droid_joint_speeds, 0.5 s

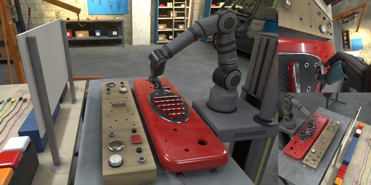R joints -13 8 -12 116 -39 73 75, 365 -100 970, -48 -9 -87, 38 -92 -10, 10, tips 13 23 104, 13 54 106, 5 37 55. Torso joints 520. Base. Camera 623 846 1374, -15 -90 -41, -99 16 0

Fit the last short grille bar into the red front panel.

[0.13, -0.48, -0.19, 0.21, 0.33, -0.49, -0.70, 1.00, -0.001, 0.000, -0.001, 0.000, 0.000, -0.002, 0.000, 0.000, 0.000, 0.000, 0.000, 0.000, 0.000]
